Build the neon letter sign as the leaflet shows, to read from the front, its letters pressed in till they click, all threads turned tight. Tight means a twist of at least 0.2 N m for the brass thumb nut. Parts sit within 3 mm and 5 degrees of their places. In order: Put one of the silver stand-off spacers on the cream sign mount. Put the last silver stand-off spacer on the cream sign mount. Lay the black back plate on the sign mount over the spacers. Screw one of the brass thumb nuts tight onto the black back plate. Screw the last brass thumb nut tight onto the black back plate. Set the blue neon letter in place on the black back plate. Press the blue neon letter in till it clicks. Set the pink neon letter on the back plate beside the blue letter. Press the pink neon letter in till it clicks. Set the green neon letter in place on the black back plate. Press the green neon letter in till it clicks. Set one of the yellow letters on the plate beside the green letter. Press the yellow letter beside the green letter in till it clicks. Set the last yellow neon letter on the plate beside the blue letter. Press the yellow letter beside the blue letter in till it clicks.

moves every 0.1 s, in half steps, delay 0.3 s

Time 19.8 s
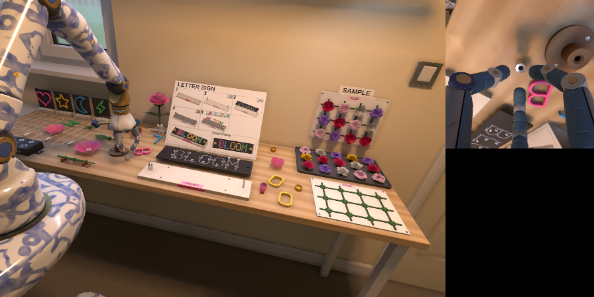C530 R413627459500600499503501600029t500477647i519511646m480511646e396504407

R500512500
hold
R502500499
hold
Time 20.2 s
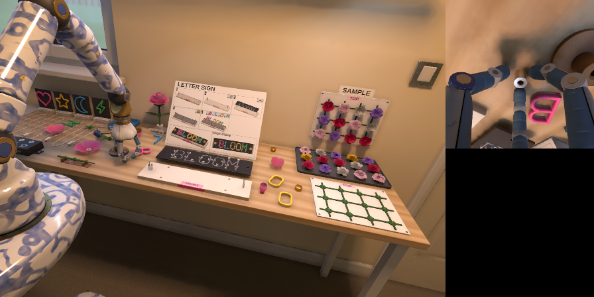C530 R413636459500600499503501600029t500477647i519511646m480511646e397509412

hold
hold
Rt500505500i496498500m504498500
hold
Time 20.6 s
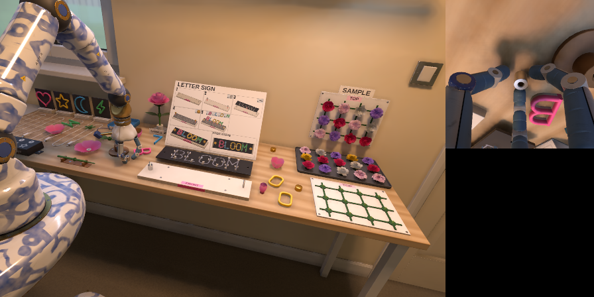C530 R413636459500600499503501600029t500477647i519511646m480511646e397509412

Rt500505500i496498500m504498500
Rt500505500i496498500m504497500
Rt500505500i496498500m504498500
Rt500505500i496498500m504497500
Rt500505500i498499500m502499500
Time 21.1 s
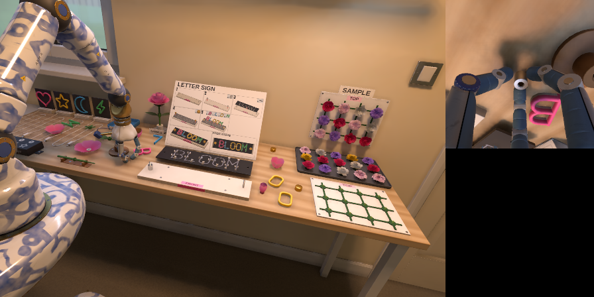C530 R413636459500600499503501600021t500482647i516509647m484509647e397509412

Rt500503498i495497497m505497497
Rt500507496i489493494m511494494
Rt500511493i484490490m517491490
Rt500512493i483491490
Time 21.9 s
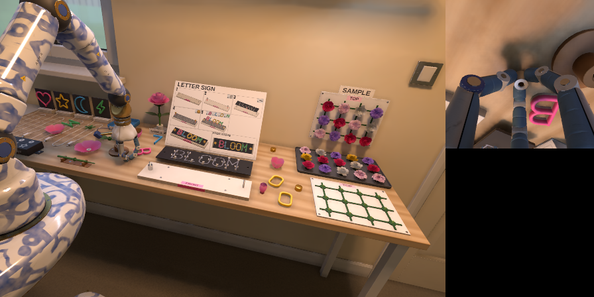C530 R413636459500600499503501600011t500488646i513508646m488507646e397509412

R500490500
R500476500
R502458499
R503442497504498499500
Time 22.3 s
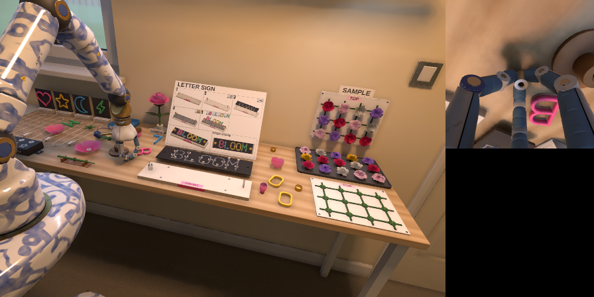C530 R413636459500600499503501600011t500487646i513507646m488506646e397509412

R510436494514494495500
R521440487527492492500
R531450481536490487500
R538458477540490481500
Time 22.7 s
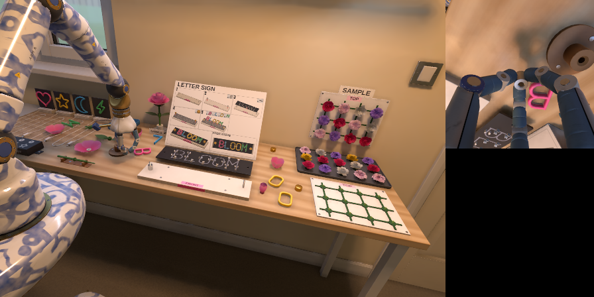C530 R414626459501600503502497600011t500487646i513507646m488506646e396504407

R546464476536490477500
R550468475531490475500
R551472474521490479500i483491490m516493491
R557474471510492484500
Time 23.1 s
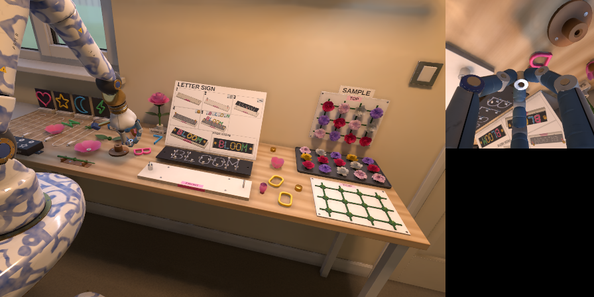C530 R420617456509596526494474596011t500487646i513507646m488506646e397493392

R554478477501494489500
R542484482498496494500
R526490490499498498500
R512496495
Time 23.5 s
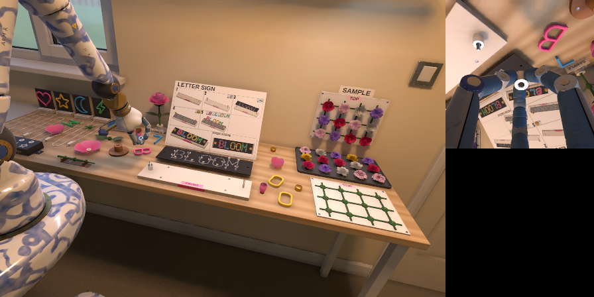C530 R432610451520588543482460590011t500487646i513507646m488507646e400488381

hold
hold
hold
B500496501
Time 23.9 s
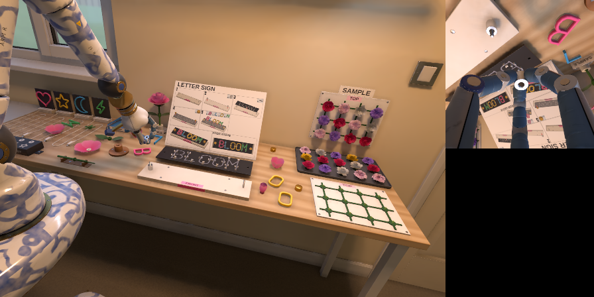C530 R438608448521588543479461590011t500487646i513507646m488507646e403487378

B501488504
B502479507
B502470510
B503463512
B504457514
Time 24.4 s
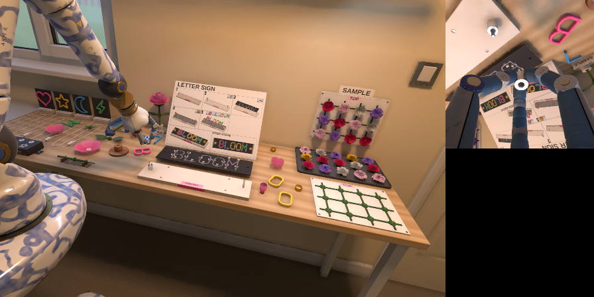C530 R439608448521588543479462590011t500487646i513507646m488507646e405487377

B504451516
B505446518
B505443519
B505441519
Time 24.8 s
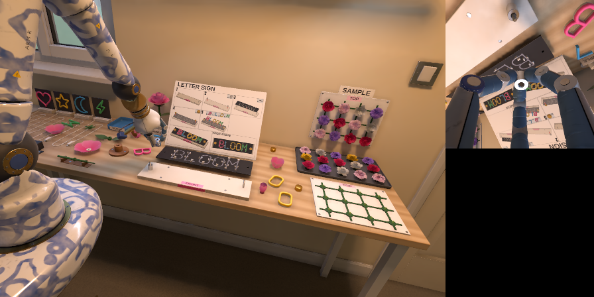C530 R450608445520588543476462589011t500487646i513507646m488507646e418487373

B505440520
B506440520
B506442519
B505444518
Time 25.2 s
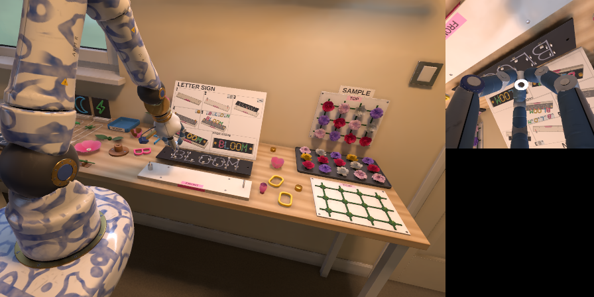C530 R467608441517588544471462588011t500487646i513507646m488507646e439487367

B504449517
Rt501510495i483491489m516494491 B504454515
B503460513
B502467511
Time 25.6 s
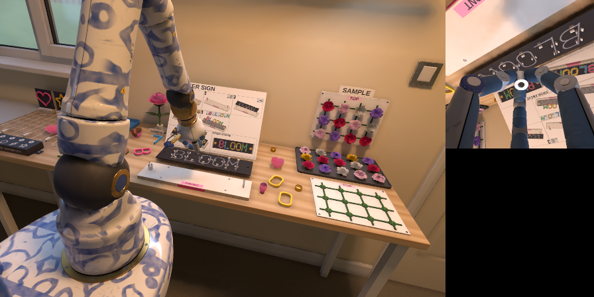C530 R486608438514588545466462586011t500487646i513507646m488507646e462487363

B502475508
B502483506
B501492503
hold
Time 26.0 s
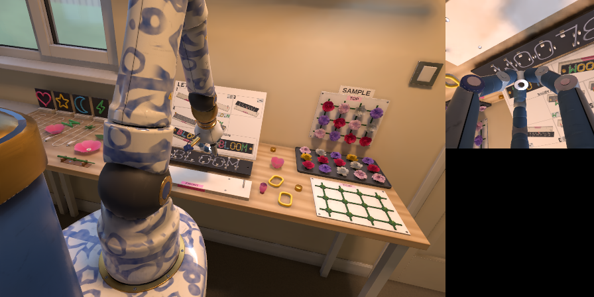C530 R499608436512588546462461584011t500487646i513507646m488507646e478487360

hold
hold
hold
hold
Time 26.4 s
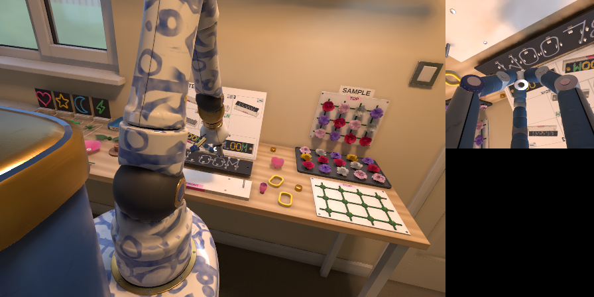C530 R502608436512588546461462584011t500487646i513507646m488507646e482487360

R515504494499498498500
R533510489496496497500
R549514484488492500500
R558516481477488499500
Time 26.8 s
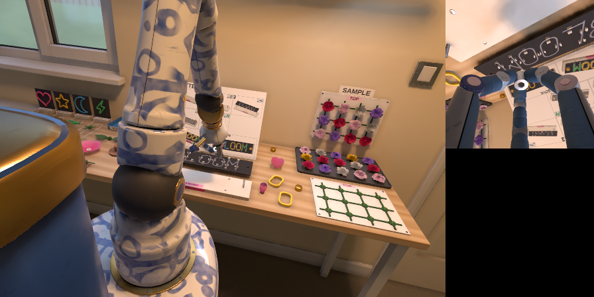C530 R502608436512588546461462584011t500487646i513507646m488507646e482487360

R562518479464486502500
R560516480457486506500
R559516478455488509500
R554516477460488511500
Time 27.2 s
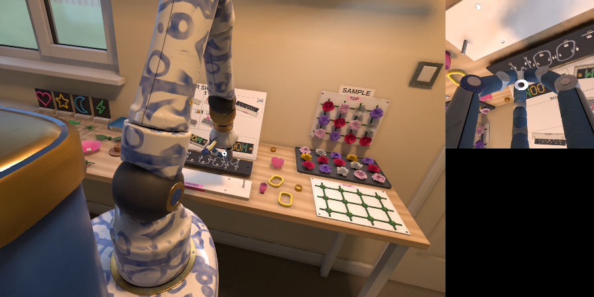C530 R511611433510592538456470585011t500487646i513507646m488507646e490489361

R549518477471490509500
R541520479481492506500
R524524486t501509496
R509528495
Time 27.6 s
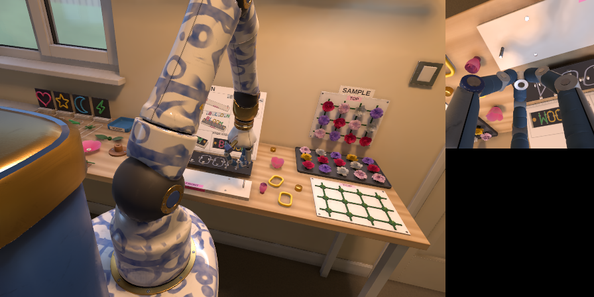C530 R522614428503599512449492586011t500487646i513507646m488507646e500495368

R502520499
hold
hold
hold
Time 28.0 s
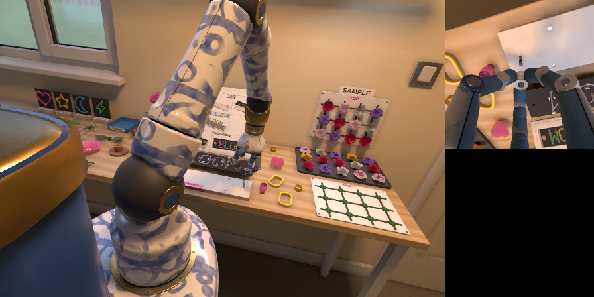C530 R529619424499600500445499584011t500487646i513507646m488507646e506499372

R499502498
R498506497t501510495i482492490
R496508497
R495508496497498499500
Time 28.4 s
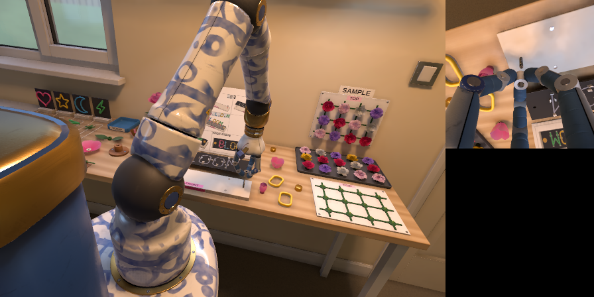C530 R529621424499600500445499584011t500487646i513507646m489507646e506500372

R495510496
R495510496
R498510497
R500510500
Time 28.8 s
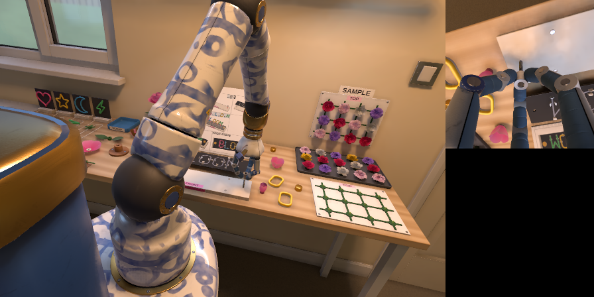C530 R529622423499600499445500583011t500487646i513507646m488507646e506500373

R500510500
R500508500
R500508500
R500510500
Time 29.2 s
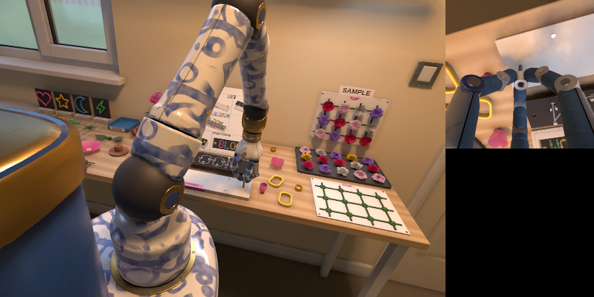C530 R528625423499600499445501583011t500487646i513507646m488507646e506501374

R500510500
R500510500
R500510500
R500510500
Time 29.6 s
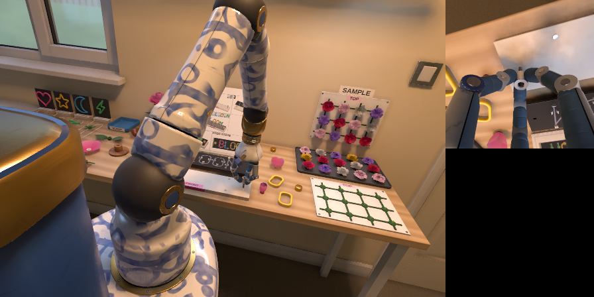C530 R528627423499600499445501583011t500487646i513507646m488507646e507502375

R500510500
R500510500
R500510500t501510495m515493491
R500510500t501510495
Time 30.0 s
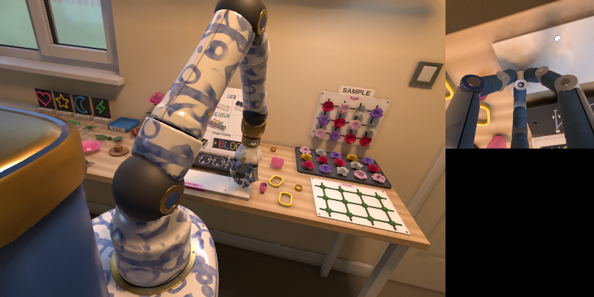C530 R528630423499600499445501583011t500487646i513507646m488507646e507503376

R500508500t501510495
R502508499t501510495
R502508499t501510495i482491489
Rt501510495
